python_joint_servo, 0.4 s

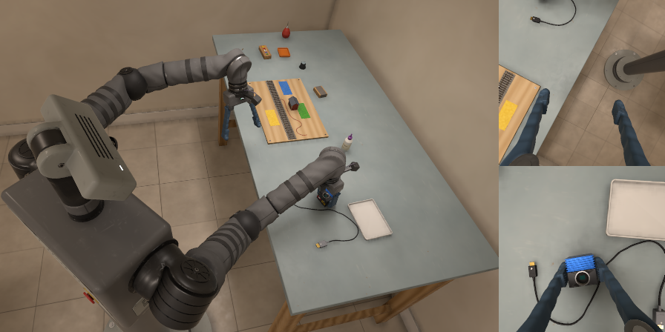R joints 48 -11 23 74 108 126 136, 685 -306 24, 24 -9 -97, -37 -93 0, 48. L joints 86 20 -77 66 -122 113 79, 630 69 156, -9 -24 -97, -94 34 0, 124. Camera -88 -428 1060, 53 32 -79, 61 -78 9
right.servo_j([0.844, -0.191, 0.409, 1.293, 1.892, 2.191, 2.377])
right.gripper.move(0.048)
left.servo_j([1.503, 0.350, -1.343, 1.145, -2.127, 1.975, 1.374])
left.gripper.move(0.124)

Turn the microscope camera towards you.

right.servo_j([0.815, -0.201, 0.297, 1.407, 1.893, 2.423, 1.880])
right.gripper.move(0.038)
